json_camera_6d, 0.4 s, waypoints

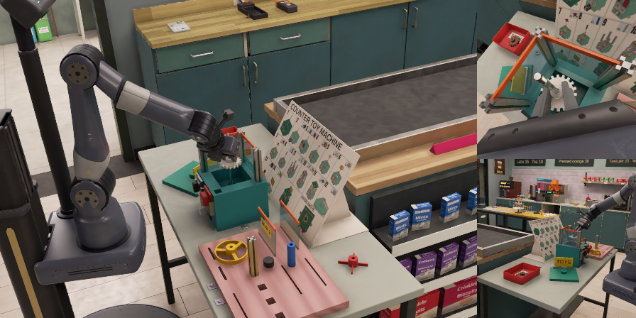R -28 -6 1682, 32 36 88, 91 14 -39, 23. Base. Camera 1805, -7 -87 -50
{"arm": {"position": [-0.028, -0.006, 1.682], "rotation": [0.265, -0.923, 0.280, 0.910, 0.143, -0.389], "gripper": 0.023}, "base": [0.000, 0.000, 0.000]}

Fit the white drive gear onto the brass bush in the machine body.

{"arm": {"position": [-0.023, 0.051, 1.715], "rotation": [0.266, -0.922, 0.282, 0.910, 0.143, -0.390], "gripper": 0.000}, "base": [0.000, 0.000, 0.000]}
